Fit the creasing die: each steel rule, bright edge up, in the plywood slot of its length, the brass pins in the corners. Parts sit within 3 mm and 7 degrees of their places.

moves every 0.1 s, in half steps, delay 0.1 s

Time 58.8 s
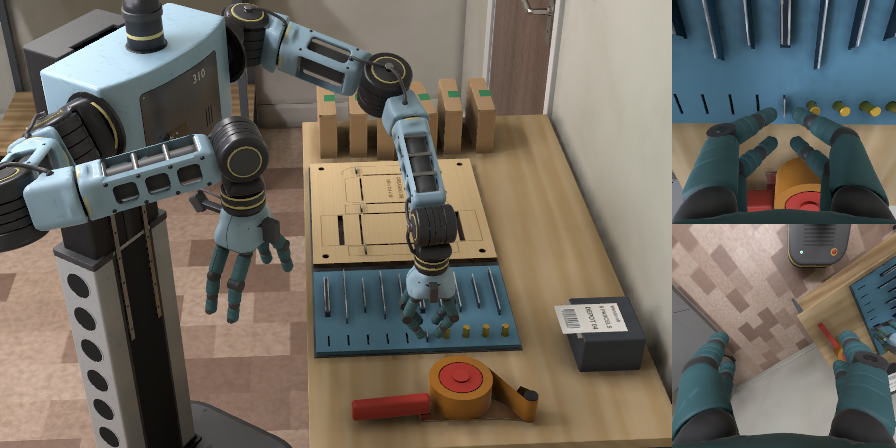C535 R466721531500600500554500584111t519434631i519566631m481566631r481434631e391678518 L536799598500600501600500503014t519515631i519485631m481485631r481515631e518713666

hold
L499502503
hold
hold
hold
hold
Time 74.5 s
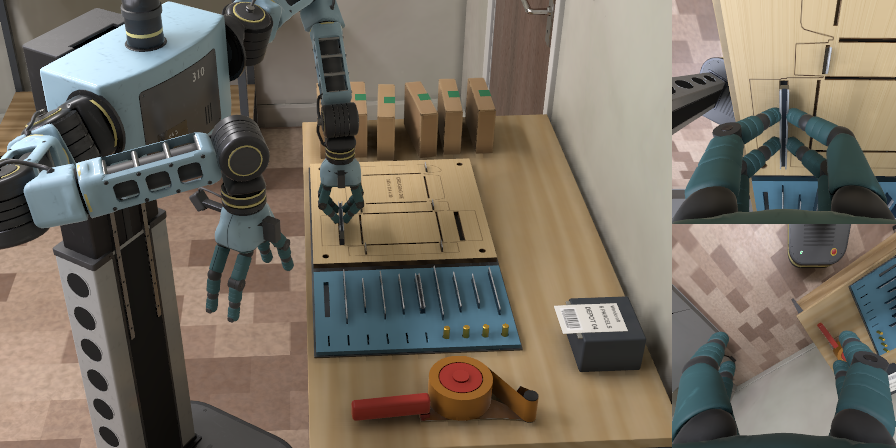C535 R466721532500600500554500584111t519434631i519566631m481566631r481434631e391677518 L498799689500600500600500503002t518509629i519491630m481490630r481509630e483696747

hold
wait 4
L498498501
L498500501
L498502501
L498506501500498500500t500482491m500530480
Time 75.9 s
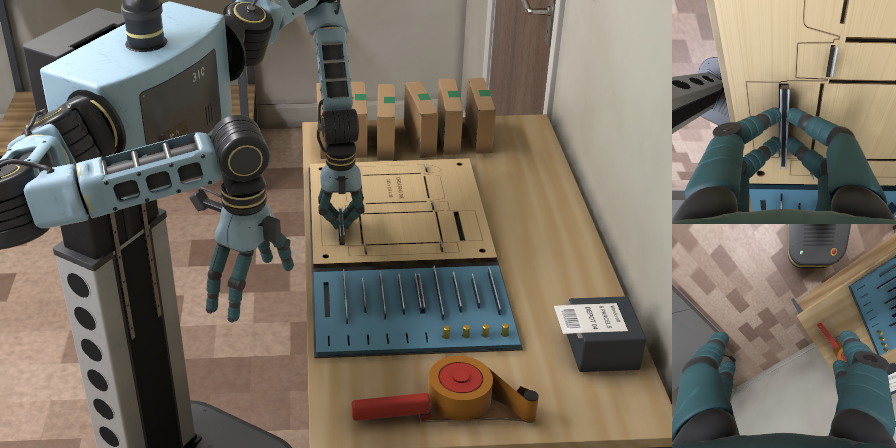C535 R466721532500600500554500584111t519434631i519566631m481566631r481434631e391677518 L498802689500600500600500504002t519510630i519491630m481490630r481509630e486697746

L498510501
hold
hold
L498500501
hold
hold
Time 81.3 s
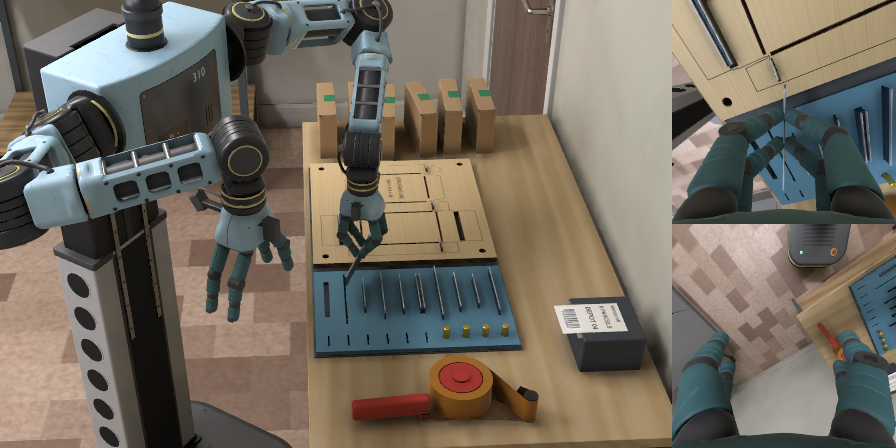C535 R466721532500600500554500584111t519434631i519566631m481566631r481434631e391677518 L509795656500600500593500463000t519506630i519494631m481494631r481506630e509705724

L537500571500550500500
L537500571500550500500
L537498571500548500500
L537498571499548498500
L537498571499550498500
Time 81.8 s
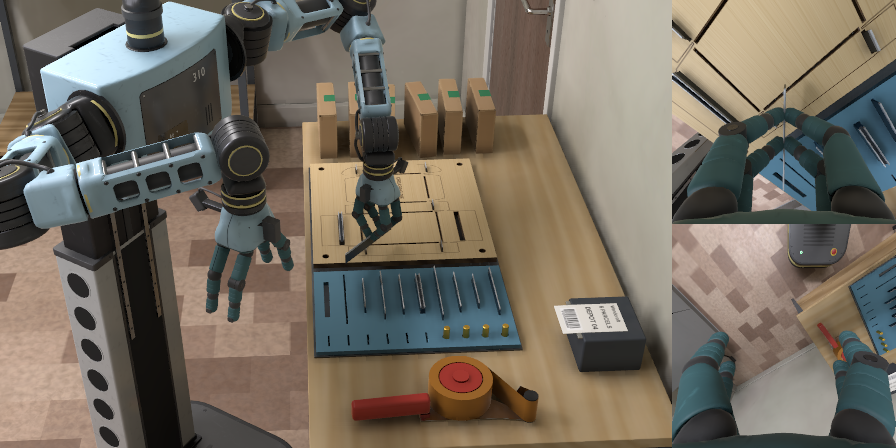C535 R466721532500600500554500584111t519434631i519566631m481566631r481434631e391677518 L517795670499600500575501434000t519506630i519494631m481494631r481506630e501701734

L538498573501550497500
L537498571502550499500
L539498570500550500500
L537500571500550500500
L537500571500548500500
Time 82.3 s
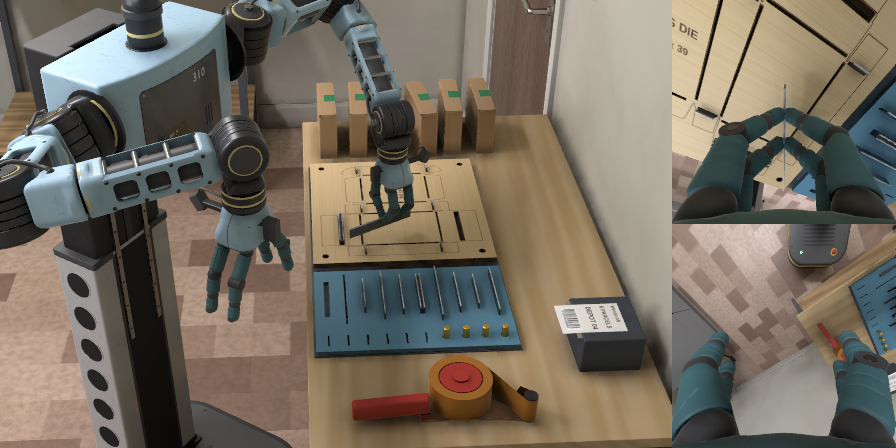C535 R466721532500600500554500584111t519434631i519566631m481566631r481434631e391677518 L525795684500600500548500412000t519506630i519494631m481494631r481506630e494698741

L537500571502548499500
L536500569502548499500e477498512
L535506567502546499500e482500509
L531512560500542500500e489502506
L521518541500530500500
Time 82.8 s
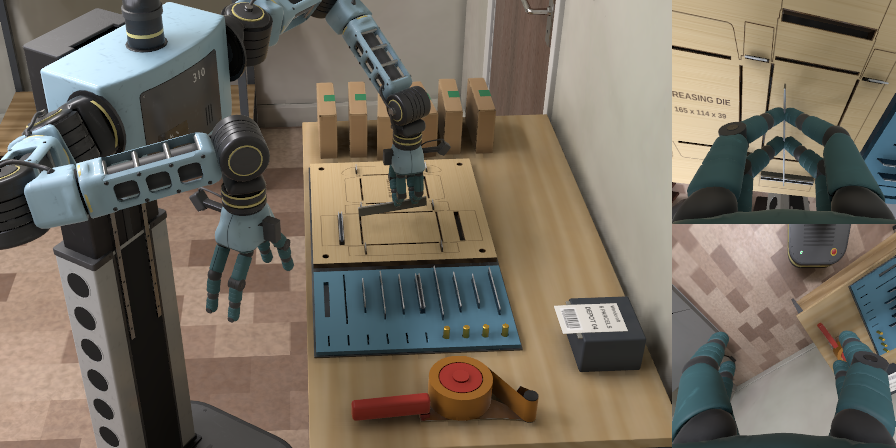C535 R466721532500600500554500584111t519434631i519566631m481566631r481434631e391678518 L533795698500600500517500401000t519506630i519494631m481494631r481506630e489697744

L511522521
L502520508
L499516503
L498510501
hold
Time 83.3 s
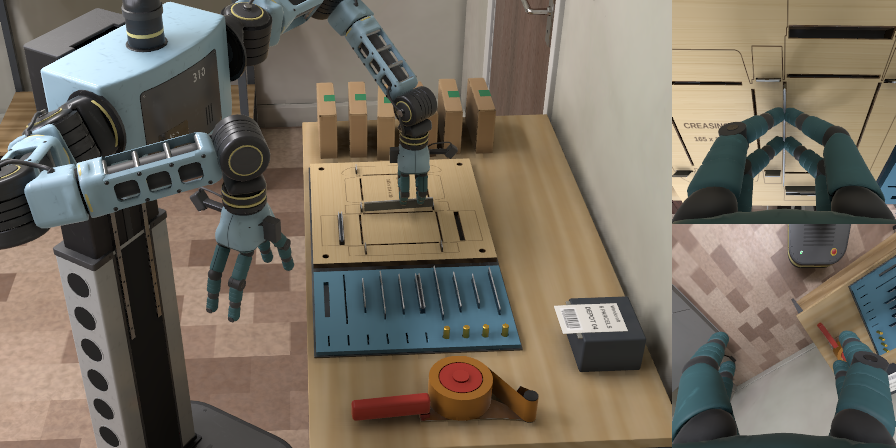C535 R466721532500600500554500584111t519434631i519566631m481566631r481434631e391677518 L536799703499600500503500400000t519506630i519494631m481494631r481506630e490698743

hold
hold
L497498499
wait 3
L496498497
hold
hold
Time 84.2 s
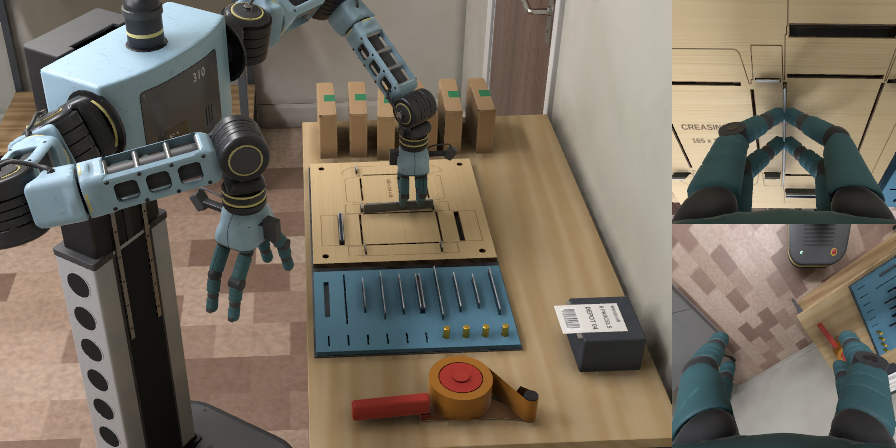C535 R466721532500600500554500584111t519434631i519566631m481566631r481434631e391677518 L535800703500600500504500400000t519506630i519494631m481494631r481506630e490698743

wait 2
L497502499
L496504500
L496508502
L498510501
L498512501
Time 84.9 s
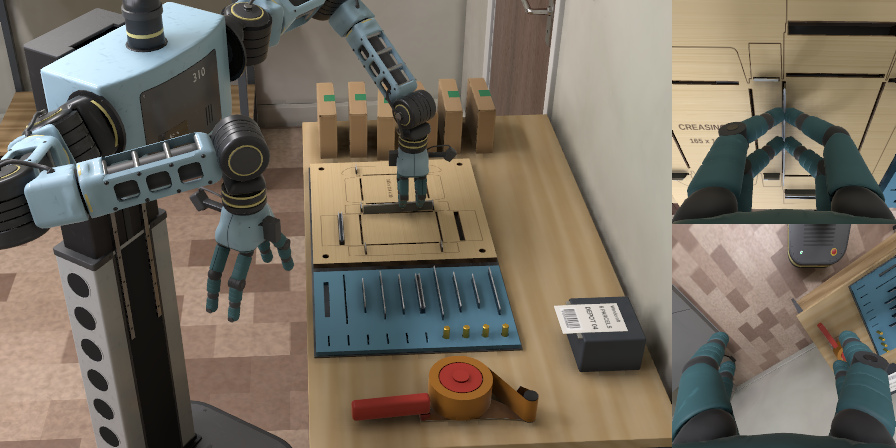C535 R466721532500600500554500584111t519434631i519566631m481566631r481434631e391677518 L535801703500600500504500400000t519506630i519494631m481494631r481506630e490698743

L497512499
L497512499
L497512499t500486493i500525484
hold
hold
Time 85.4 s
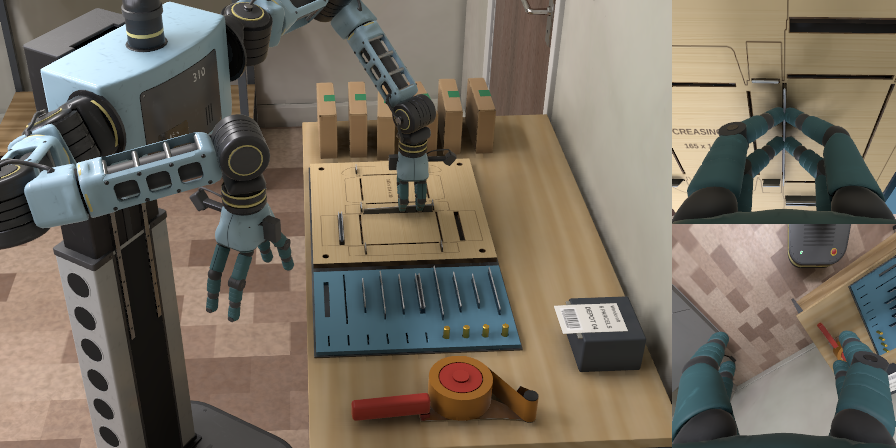C535 R466721532500600500554500584111t519434631i519566631m481566631r481434631e391677518 L535804703500600500504500400000t519506630i519494631m481494631r481506630e492699742

hold
hold
L497502499t500493497i500513493m500512494r500488494
Lt499500500i500499500m500500501r500501500
L497502499t500502500i500498500m500498500r500502500
L497498499t500504500i500496500m500496500r500504500
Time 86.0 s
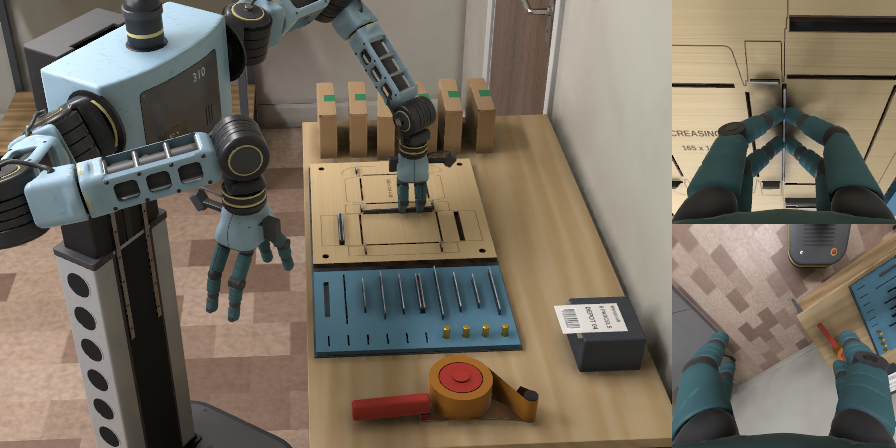C535 R466721532500600500554500584111t519434631i519566631m481566631r481434631e391677518 L535804703499600500504500400000t518507631i519493631m481493631r481507630e492699741

L497484499t500507500i500492500m500493499r500507500
L495468496499496498500t500507500m500493499r500507500
L491460478499484498500t500504501i500495500m500495500r500504501
L481462456499472498500t500501500
L475472439500460500500
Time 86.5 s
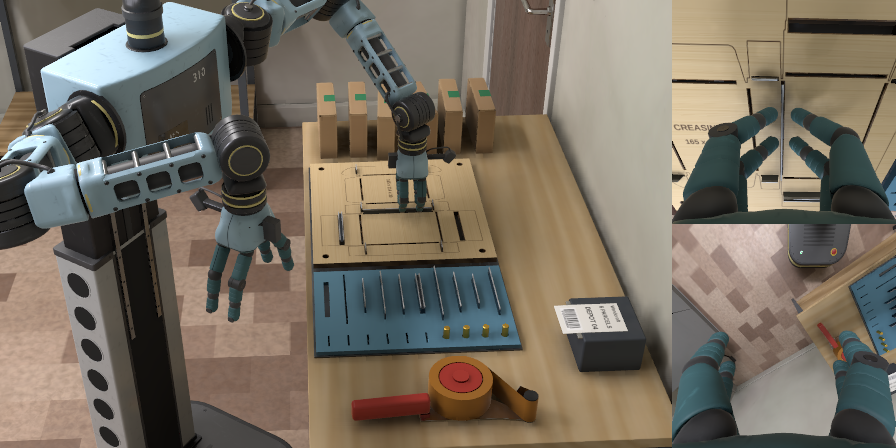C535 R466721532500600500554500584111t519434631i519566631m481566631r481434631e391677518 L535802703500600500505500400013t518515631i519486631m481486631r481514631e491698743

L471482427500454500500
L471490423500452500500
L468496422500452500500
L469498424500452500500
L468500422498450501500
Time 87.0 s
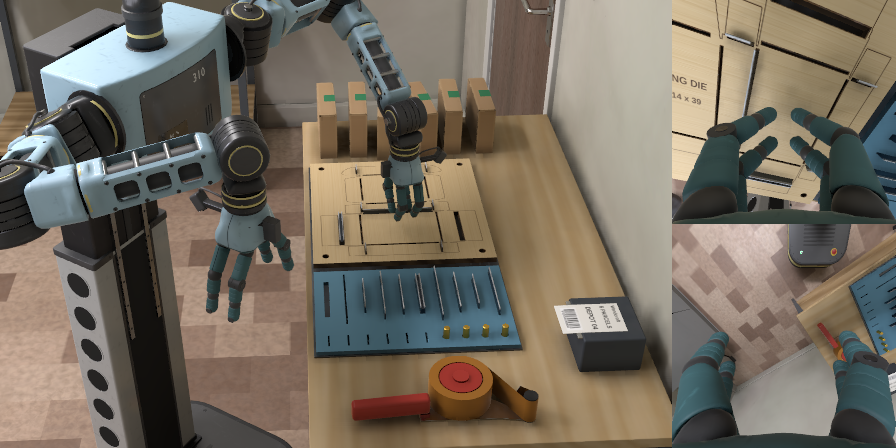C535 R466721532500600500554500584111t519434631i519566631m481566631r481434631e391677518 L530797688500600500535500406014t518515631i519485631m481485631r481515631e494699740

L468500422498450501500
L468498422500450500500
L468498422500450500500e547508455
L469498424500450500500
L471498423500450500500
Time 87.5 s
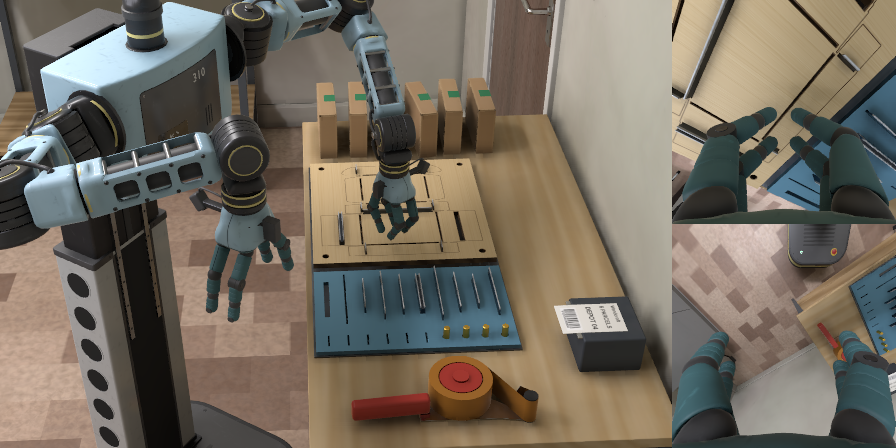C535 R466721532500600500554500584111t519434631i519566631m481566631r481434631e391677518 L523797672500600500565500424014t518515631i519485631m481485631r481515631e502701733

L469498424500452500500
L469498424498452501500
L469500424498452501500
L469500424498450501500
L468500422500450500500
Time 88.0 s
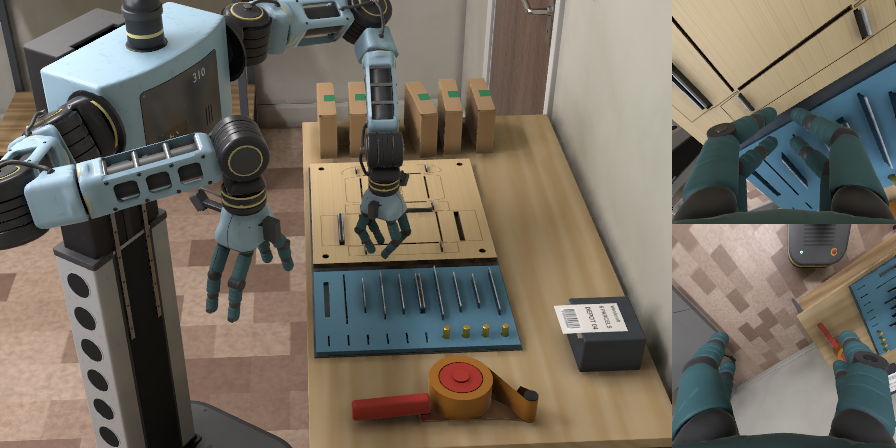C535 R466721532500600500554500584111t519434631i519566631m481566631r481434631e391677518 L518797657500600500587500450014t518515631i519485631m481485631r481515631e510704723

L468498422500450500500
L468498422499450498500
L467500424499450498500
L468502426497452499500e521520428
L473508440498460501500
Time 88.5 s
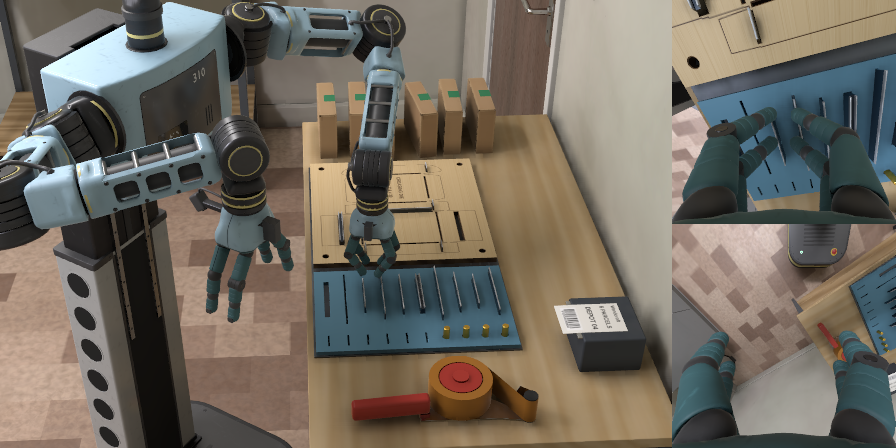C535 R466721532500600500554500584111t519434631i519566631m481566631r481434631e391677518 L512797641500600501598500483014t518515631i519485631m481485631r481515631e516709709

L480512454498470501500
L488516472500482500500
L494516488
hold
L498506501
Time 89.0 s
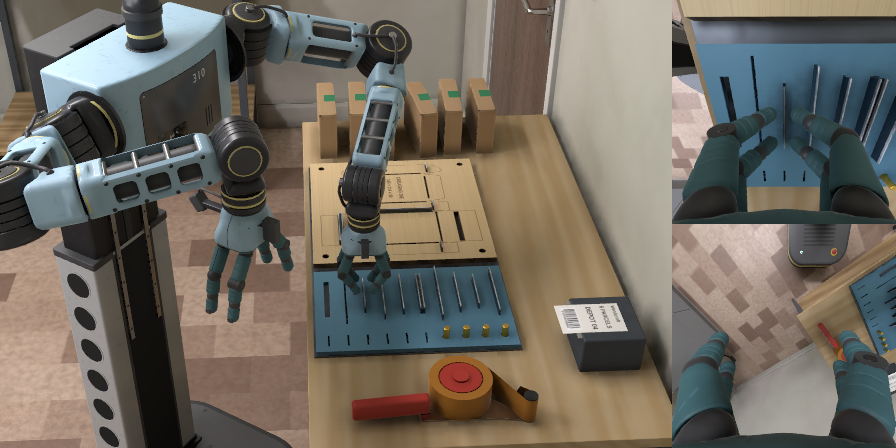C535 R466721532500600500554500584111t519434631i519566631m481566631r481434631e391677518 L508800632500600501600500503014t518515631i519485631m481485631r481515631e519712700

hold
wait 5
L499500503
hold
hold
L501506502
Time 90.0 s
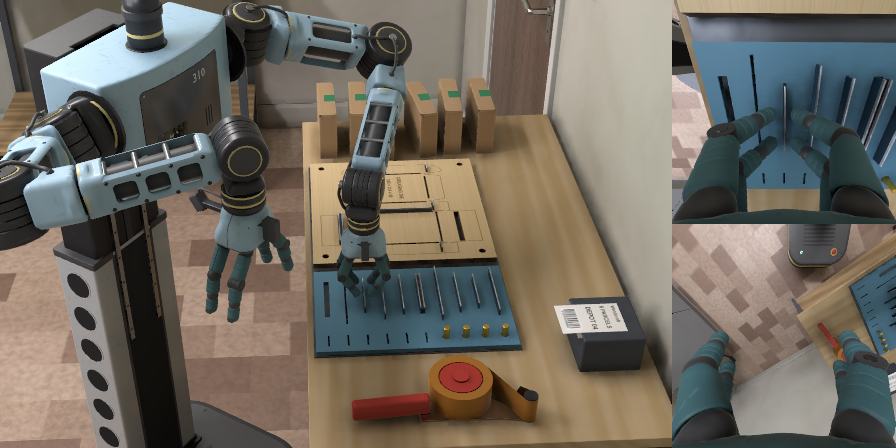C535 R466721532500600500554500584111t519434631i519566631m481566631r481434631e391677518 L508801632500600500600500503014t518515631i519485631m481485631r481515631e519712700

L501514502t500496500i500506499m500505500r500494499
L501520502
L499520503t500496500i500505500m500505500r500494500
L499516503t500496500i500504500m500505500r500495500
L498512501t500496500i500504500m500505500r500496500
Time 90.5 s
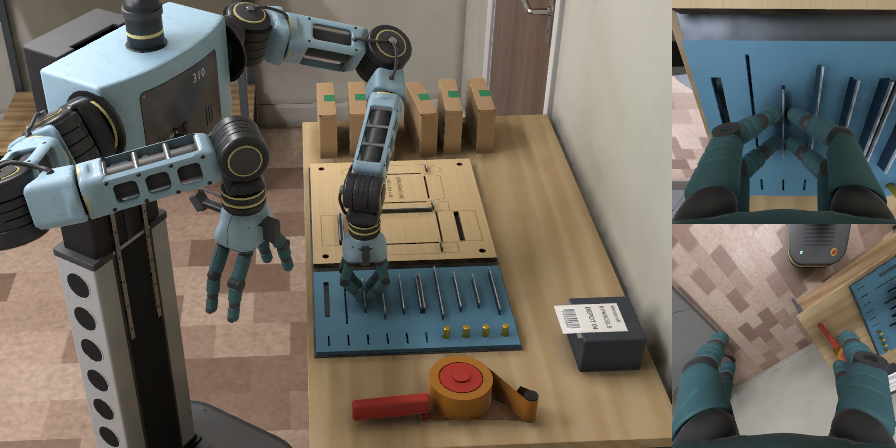C535 R466721532500600500554500584111t519434631i519566631m481566631r481434631e391677518 L508804632500600500600500503004t518511631i519490631m481490631r481509631e518713699

Lt500496500i500505500m500505500r500496500
Lt500496500i500505500m500500499r500500499
Lt500497499i500505498m500506497r500493497
Lt500491495i500514492m500516492r500484492
L499500503t500486491i500523485m500524486r500476486
L499494503t500485491i500524485m500525485r500476485
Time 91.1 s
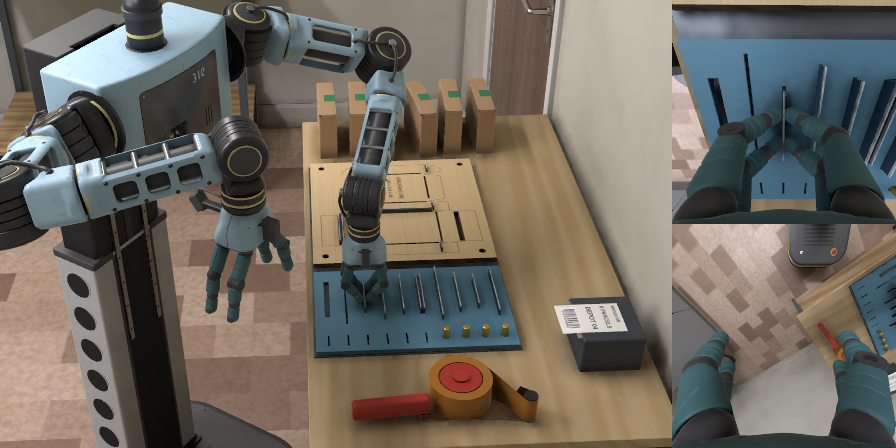C535 R466721532500600500554500584111t519434631i519566631m481566631r481434631e391677518 L508805632500600500600500503000t518507631i519493631m481493631r481507631e518714699

L499480503i500523486m500524486
L500464504t500487493
L499450521
L502446544
L507454582
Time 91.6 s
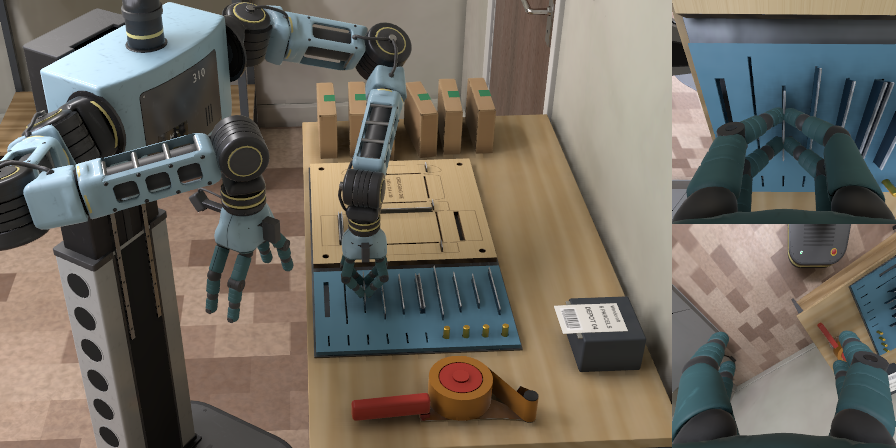C535 R466721532500600500554500584111t519434631i519566631m481566631r481434631e391677518 L508801633500600500600500503000t518506630i519494630m481494630r481506630e518712701

L509470613
L509484635
L508494645
L504498647
L504500647
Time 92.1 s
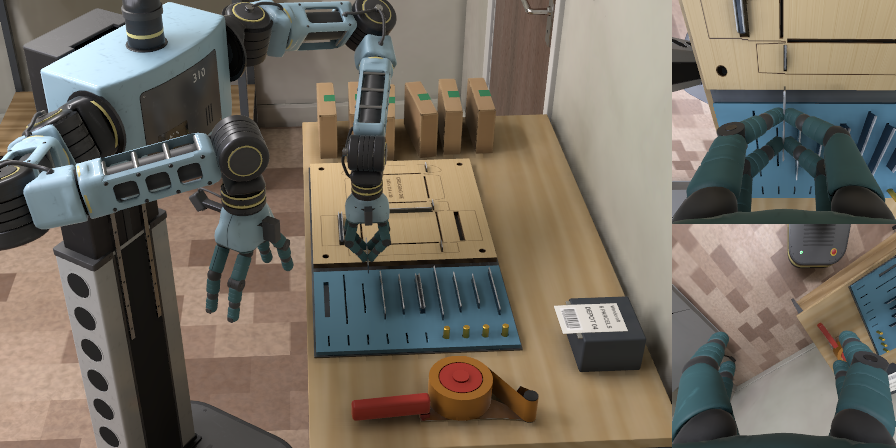C535 R466721532500600500554500584111t519434631i519566631m481566631r481434631e391677518 L510795651500600500600500503000t518506630i519494630m481494630r481506630e510706723

L501500646
L500500647
L498498648
L496498649e385460564
L493498648e385460553
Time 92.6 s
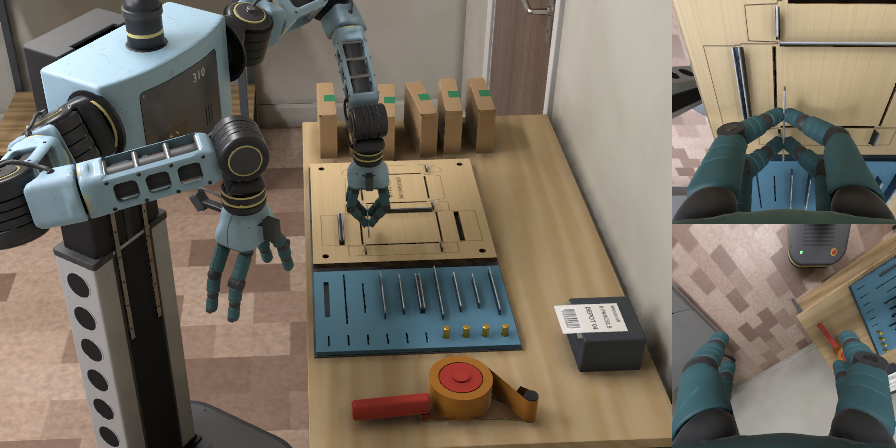C535 R466721532500600500554500584111t519434631i519566631m481566631r481434631e391677518 L512795680500600500600500503000t518506630i519494630m481494630r481506630e489697743

L493500646e392462540
L490500645e402460528
L488502642e413468518
L489506625e436470511
L491510604e455484505
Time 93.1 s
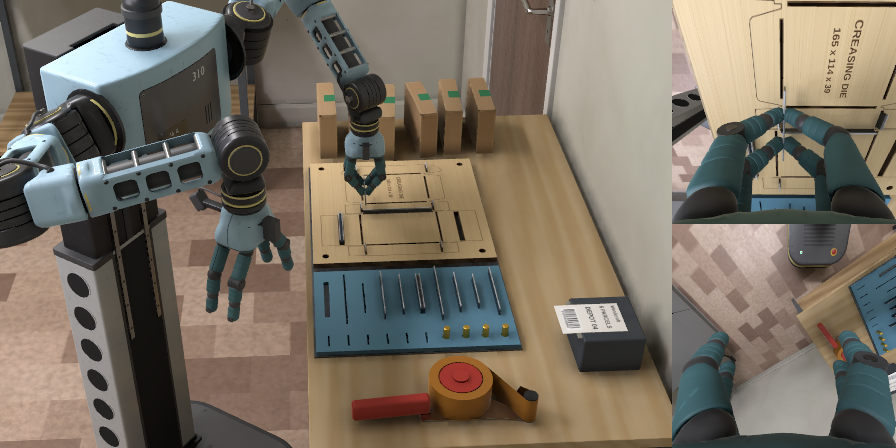C535 R466721532500600500554500584111t519434631i519566631m481566631r481434631e391677518 L510795713500600500600500503000t518506630i519494630m481494630r481506630e468689752

L493516569e487492500
L496522536e500504500
L498522514e515506499
L497518504500500500500
L498510501
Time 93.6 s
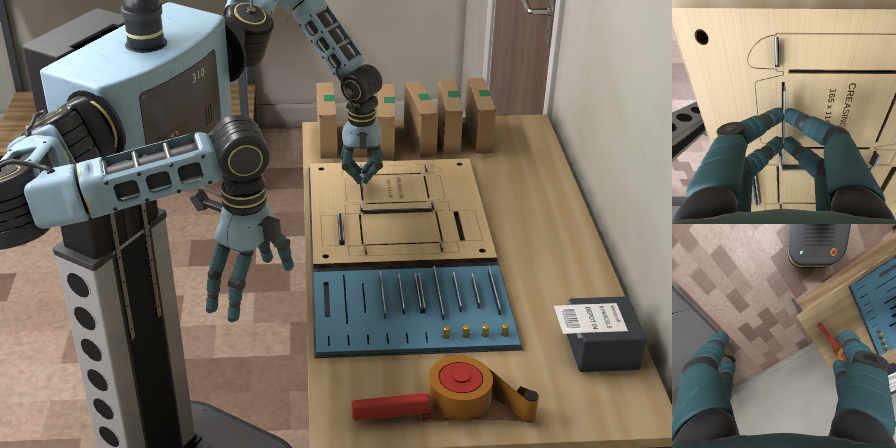C535 R466721532500600500554500584111t519434631i519566631m481566631r481434631e392678519 L509799727500600500600500503000t518506630i519494630m481494630r481506630e464688752

hold
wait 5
L497498499
hold
hold
L497502499500498500500
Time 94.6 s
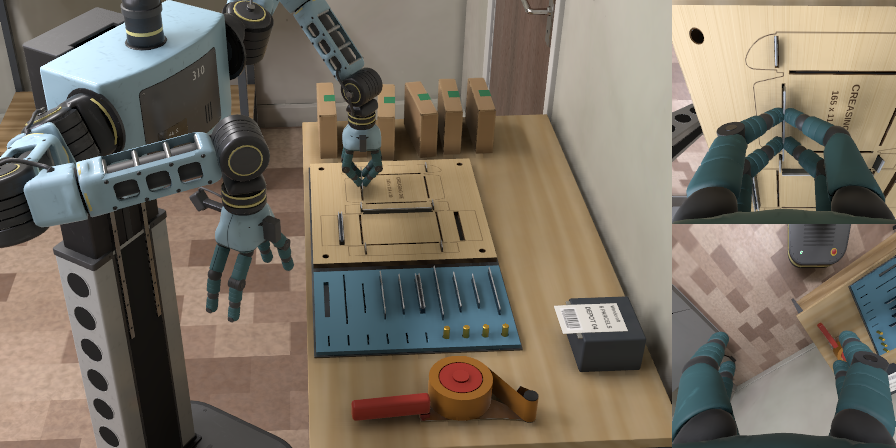C535 R466721532500600500554500584111t519434631i519566631m481566631r481434631e391677518 L509800727500600500600500503000t518506630i519494630m481494630r481506630e465688752

L495506498
L495510498
L496512500
L498512501
L500512500
